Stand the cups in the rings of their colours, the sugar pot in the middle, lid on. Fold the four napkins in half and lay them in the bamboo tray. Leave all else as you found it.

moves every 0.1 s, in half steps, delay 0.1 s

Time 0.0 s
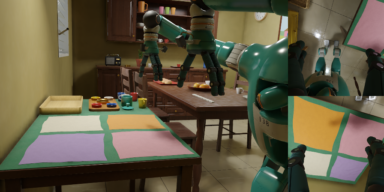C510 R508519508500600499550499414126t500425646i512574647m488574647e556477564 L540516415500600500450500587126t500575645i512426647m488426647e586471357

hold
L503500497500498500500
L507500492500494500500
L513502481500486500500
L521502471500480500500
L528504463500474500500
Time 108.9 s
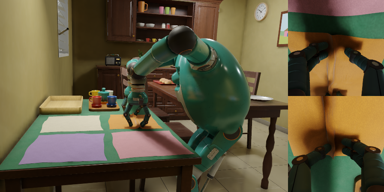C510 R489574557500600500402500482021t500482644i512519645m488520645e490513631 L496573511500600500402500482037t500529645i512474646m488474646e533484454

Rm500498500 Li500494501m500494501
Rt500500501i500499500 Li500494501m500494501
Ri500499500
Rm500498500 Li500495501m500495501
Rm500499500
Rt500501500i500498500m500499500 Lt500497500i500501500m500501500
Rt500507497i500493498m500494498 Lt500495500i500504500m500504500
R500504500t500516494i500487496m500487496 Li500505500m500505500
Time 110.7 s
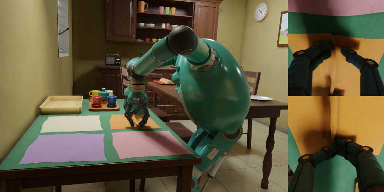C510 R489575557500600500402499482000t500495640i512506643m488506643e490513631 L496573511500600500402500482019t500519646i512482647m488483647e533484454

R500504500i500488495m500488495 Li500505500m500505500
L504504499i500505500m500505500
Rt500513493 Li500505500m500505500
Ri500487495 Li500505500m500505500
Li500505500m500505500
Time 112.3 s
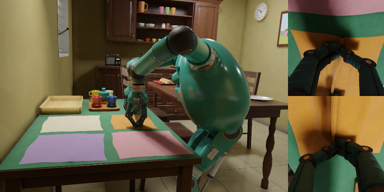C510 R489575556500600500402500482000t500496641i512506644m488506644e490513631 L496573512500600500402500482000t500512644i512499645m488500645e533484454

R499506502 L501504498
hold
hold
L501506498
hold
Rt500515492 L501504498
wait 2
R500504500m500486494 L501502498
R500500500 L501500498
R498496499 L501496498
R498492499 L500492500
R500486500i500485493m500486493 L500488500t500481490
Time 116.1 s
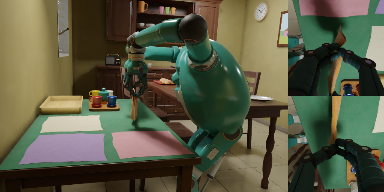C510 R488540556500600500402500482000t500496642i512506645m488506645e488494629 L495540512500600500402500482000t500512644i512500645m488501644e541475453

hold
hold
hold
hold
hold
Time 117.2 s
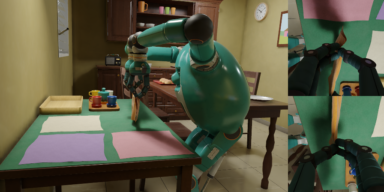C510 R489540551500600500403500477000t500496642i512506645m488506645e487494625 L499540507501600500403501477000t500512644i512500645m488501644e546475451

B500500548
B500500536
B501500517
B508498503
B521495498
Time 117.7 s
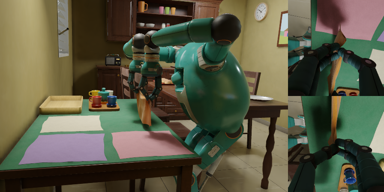C510 R495540538500600501407500465000t500496642i512506645m488506645e482494610 L510540496500600500406500465000t500512644i512500645m488501644e565475447

B536492499
B547490500
B552489500
B550489500
B543491500
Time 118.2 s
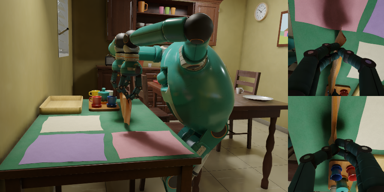C510 R471541540500600500406500465000t500496642i512506645m488506645e462494612 L486540498501600500406501465000t500512644i512500645m488501644e545475448

B530494501
B514497501
hold
hold
hold
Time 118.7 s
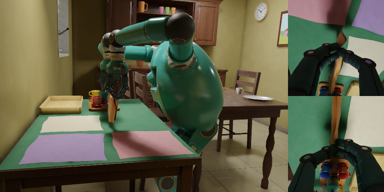C510 R460540541500600500406500465000t500496642i512506645m488506645e447494612 L476540499501600500406501465000t500512644i512500645m488501644e531475449

hold
hold
hold
hold
hold
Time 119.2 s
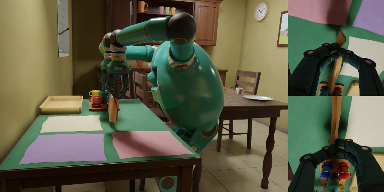C510 R461540541500600500406500465000t500496642i512506645m488506645e448494612 L476540499500600500406500465000t500512644i512500645m488501644e531475449

hold
hold
hold
hold
hold
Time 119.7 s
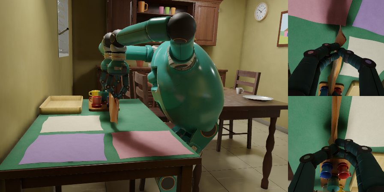C510 R461540541500600500406500465000t500496642i512506645m488506645e448494612 L476540499501600500406500465000t500512644i512500645m488501644e531475449

hold
hold
hold
hold
hold
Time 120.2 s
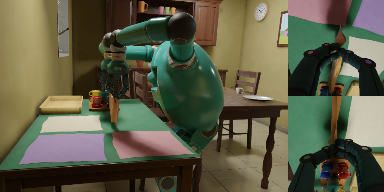C510 R461540541500600500406500465000t500496642i512506645m488506645e448494612 L476540499501600500406500465000t500512644i512500645m488501644e531475449

hold
hold
hold
hold
hold
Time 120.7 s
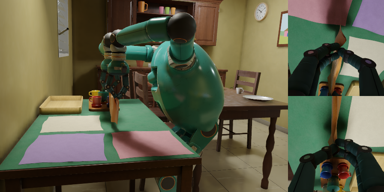C510 R461540541500600500406500465000t500496642i512506645m488506645e448494612 L476540499501600500406500465000t500512644i512500645m488501644e531475449

R496500501 L496500501
R490498503 L490498503
R483498507499502502500 L481498506499502502500
R475496510 L471496509499502504500
R466494512499502504500 L463494510499502504500
R459492515499502504500 L455494514499502504500
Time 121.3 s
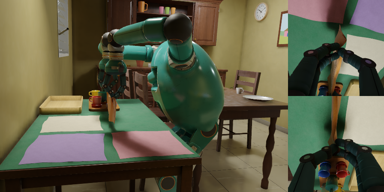C510 R457540542499600500406499465000t500496642i512506645m488506645e447494614 L472540500499600500406499466000t500512644i512500645m488501644e527475449

R452492517499504504500 L450494516499504504500
R449492518498504506500 L445492517498504506500
R447492519498504506500 L441492518500504506500
R447492519498502506500 L441492518500502506500
R447492519500504506500 L441492518498502506500
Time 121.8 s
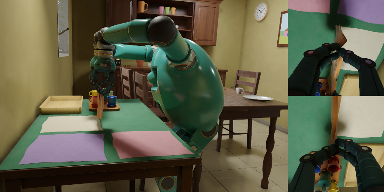C510 R444538546495600499405494468000t500496642i512506645m488506645e445492620 L458538504495600499405495469000t500512644i512500645m488501644e514477452

R449490518 L443490516498504506500
R447490518499504504500 L443490516498504506500e456500523
R447490518498504506500 L443492518498504506500e458498523
R447492519498504506500 L441492518498504506500e457500525
R448492520498502506500 L443494516498502506500e459502526
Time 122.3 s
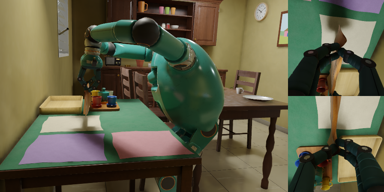C510 R431536551491600498405490471000t500496642i512506645m488506645e444491625 L444535508491600498405491471000t500512644i512500645m488501644e502478458

R448492520498502506500 L443492518497502508500
R447492519498504506500 L443492518497504508500
R448492520498504506500 L444492521498504506500
R452492523498502506500 L445494523500502506500
R453494530497502508500e497490527 L450494527499502508500
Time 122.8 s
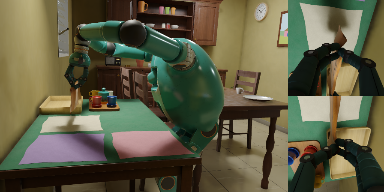C510 R415533557485599496404485475000t500496642i512506645m488506645e443490629 L426533514485599496404485475000t500512644i512500645m488501644e490479466

R455496533497502508500 L453494532497502508500
R457496538497502508500 L455496537497502508500
R460500543497500508500 L458500541497500509500
R461500546499500510500 L461500546499500510500
R463500546499500510500 L462500548499500510500
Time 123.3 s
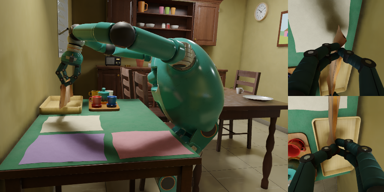C510 R403532565479598495405478477000t500496642i512506645m488506645e443489637 L414532521480598495405479477000t500512644i512500645m488501644e481480475

R463500546497500508500 L463500546497500509500
R462500548497500508500 L463500546497500509500
R462500548499500510500 L462500548499500510500
R462502548499500510500 L462500548499500510500
R463500546497500509500m500486493 L462500548499500510500
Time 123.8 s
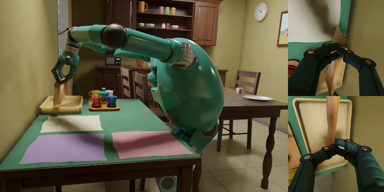C510 R391532579470595493408469477000t500495642i512506645m488506645e443490648 L402532536470595493408469477000t500512643i512500645m488501644e472481487

R462500548497500509500 L462500548497500509500
R462500548499500508500e508496537 L462500548497500509500
R462500548499500508500 L462500548499500510500
R463500546499500510500 L463500546499500510500
R463504546497500509500 L463502546497500509500
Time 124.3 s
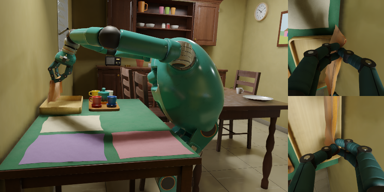C510 R381532592462592491411461478000t500495642i512506645m488506645e444490658 L391532549462592491411461478000t500512643i512500645m488501644e466481501

R460500548497500509500 L462500548498502512500
R462502548499500508500 L463502546499500510500
R467508539499500508500 L465508539497500508500
R469514534497500508500 L469514534497500508500
R476522527498500506500 L476522527499500508500
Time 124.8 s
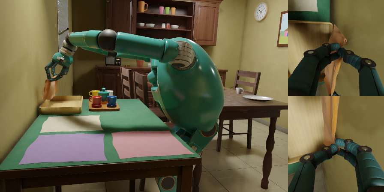C510 R371533604455589489414454478000t500495642i512506645m488506645e446492666 L382533560455589489414454478000t500512643i512500645m488501644e462484517

R480524521499500504500 L480524521
R486524510 L485524512
R492524506499500502500 L492524506499500502500
R496520501 L496520501
R498514499 L498514499
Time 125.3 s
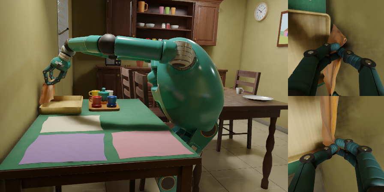C510 R365539609452587488416450479000t500495642i512506645m488506645e447496668 L376539566452587488416450479000t500512643i512500645m488501644e461488524

hold
R500502500
hold
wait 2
R502502501501500498500 L502502501501500498500
R504504501 L504506501
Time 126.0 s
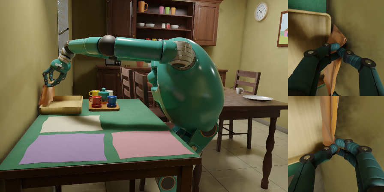C510 R365541609451587488416450479000t500495642i512506645m488506645e447497668 L376541566451586488416450479000t500512643i512500645m488501644e461489524

R506510502501500496500 L506512502502500494500
R508514503503500492500 L508514503501500492500
R510518501503500491500 L509518503501502492500
R512518502503500491500 L512520502503502491500
R512520502501500490500 L513520500504500489500
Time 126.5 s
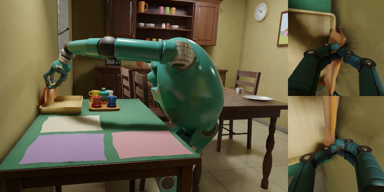C510 R367544610455589489414454479000t500495642i512506645m488506645e446498667 L377543566455589489414454479000t500512643i512500645m488501644e461490525

R511520504502500488500 L512520502501500490500
R513520505503500491500e499498497 L515520505501500490500
R516520503503500492500 L515518505503500492500
R517518506503500492500 L516518503503500492500
R518516504503500491500 L516518503501500492500
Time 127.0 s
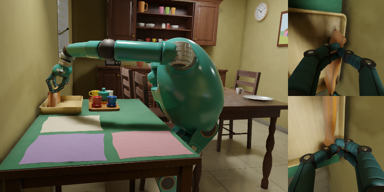C510 R371550611464593491410463477000t500495642i512506645m488506645e446499667 L382550567464593491410463478000t500512643i512500645m488501644e461493525

R516516503501500490500 L518518504501500492500
R516518503501500492500 L518518504503500492500
R517520506503500492500 L516518503503500491500
R517518506503500492500 L516518503503500491500
R516518503501500492500 L517518506501500492500
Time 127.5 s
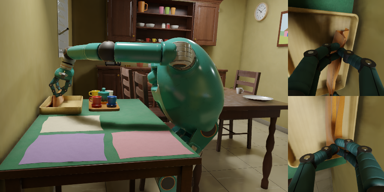C510 R376554612472596493407471477000t500495642i512506645m488506645e446500667 L386554568472596493407471478000t500512643i512500645m488501644e461495525

R516518503501500492500 L516518503500500494500
R516518503503500492500 L516518503503500492500
R516518503503500492500 L516518501503500492500
R518518504503500492500 L516518503503500492500
R517520506503500492500 L516520503501500492500
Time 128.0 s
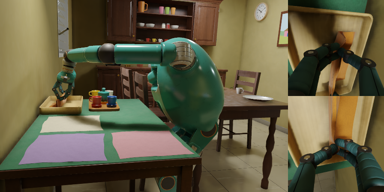C510 R380559613479598495405478476000t500495642i512506645m488506645e447502667 L391559569479598495405478477000t500512643i512500645m488501644e461498524

R515520505501500492500 L517520506501500492500
R516518503501500492500 L515518505503500492500
R516518503503500492500 L516518503503500492500
R516518503503500492500 L516518501501500492500
R515518505503500492500 L516518503501500492500
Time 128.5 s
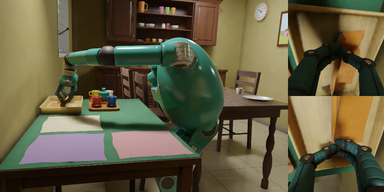C510 R385565614486599497404485476000t500496642i512506645m488506645e447504668 L396565571486599497404485477000t500512643i512500645m488502644e461501524

R515518505503500492500 L516518503503500492500
R514518503500500494500 L516518503502500494500
R512514502500500494500 L512514502502500494500
R508508503 L508510503
R506506502501500498500 L506506502501500498500
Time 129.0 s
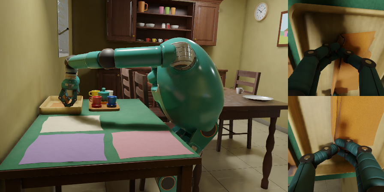C510 R389569615492600498403492476000t500496642i512506645m488506645e447507668 L400569572492600498403492477000t500512643i512500645m488502644e461503524

hold
L500502500
hold
hold
R502500501 L502498501
R506498502 L506496500
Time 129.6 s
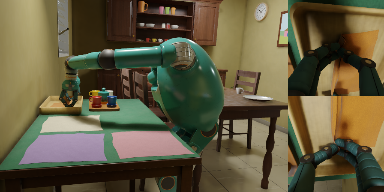C510 R390570616493600498403493476000t500496642i512506645m488506645e447507668 L401570572493600499403493477000t500512643i512500645m488502644e461504524

R509494503500502500500 L510494501
R511492504 L512492502
R511492504 L512492502499498497500
R512492502 L512492502
R509494503 L512494502
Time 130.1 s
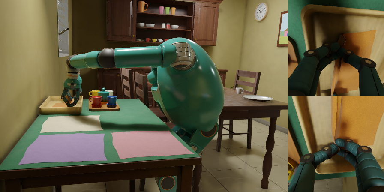C510 R392568616493600498403493477000t500496642i512506645m488506645e448506670 L403568572494600498403494476000t500512643i512500645m488502644e461503522

R508496503e500490506 L508496501
hold
hold
hold
hold
Li500514493m500513493
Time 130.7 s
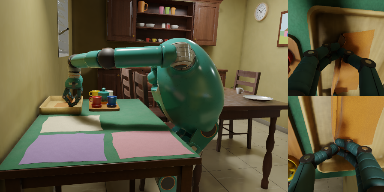C510 R394568617493600498403493477000t500496642i512506645m488506645e448505672 L405568573494600498403494476000t500512643i512500645m488502644e461502521

Rt500508495i500492496m500493496 Lt500488494i500506496m500505496
Rt500494501i500505500m500505500 Lt500500499i500491500m500489500
Rt500483503i500514501m500514501 Lt500509502i500480502m500481502
Rt500482504i500515502m500515502 Lt500512503i500479503m500478503
Li500486502
Rt500495501m500505501 Lt500504501m500493501
Ri500501500 Lt500501500
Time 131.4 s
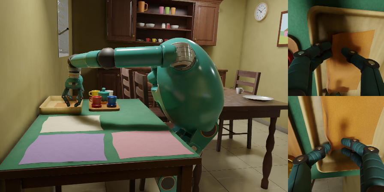C510 R394568617493600498403493476024t500479645i512520647m488520646e448505672 L405568573494600498403494476024t500521646i512480647m488480647e461502521

Li500499500
hold
hold
hold
R500492500 L500492500
R500484500 L500482500
